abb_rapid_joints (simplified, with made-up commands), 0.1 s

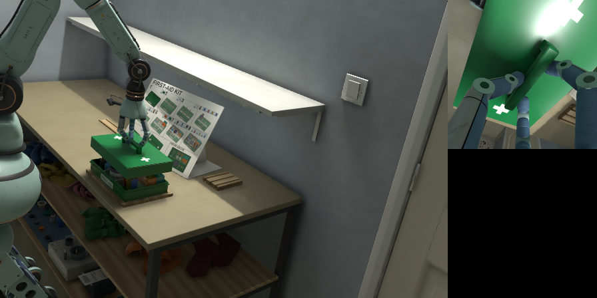R joints 18 12 124 5 39 -22, 349 -112 168, -3 3 -100, 100 -1 -3, 39, tips 0 -6 146, 33 21 147, -33 21 147. Torso joints 285. Base. Camera -406 -1406 779, 63 68 -38, 77 -63 14
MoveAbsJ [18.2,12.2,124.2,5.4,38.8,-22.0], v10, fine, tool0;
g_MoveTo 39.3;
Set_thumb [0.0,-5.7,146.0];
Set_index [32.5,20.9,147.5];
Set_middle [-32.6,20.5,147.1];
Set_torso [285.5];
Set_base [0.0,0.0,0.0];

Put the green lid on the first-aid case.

MoveAbsJ [18.3,13.9,123.9,5.8,38.0,-22.5], v80, fine, tool0;
g_MoveTo 24.4;
Set_thumb [0.0,8.6,137.8];
Set_index [29.0,8.4,145.3];
Set_middle [-27.8,7.5,144.4];
Set_base [0.0,0.1,0.0];
